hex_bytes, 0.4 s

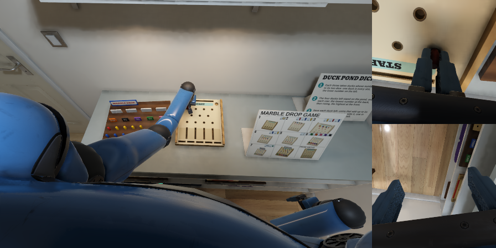R 479 749 -3, 0 100 0, -31 0 95, 94. L 11 803 593, 1 98 22, -100 0 4, 12. Base. Camera 876, 0 87 50, 100 0 0

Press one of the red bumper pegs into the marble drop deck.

800800800800800800000800800800800800800AD0800800800
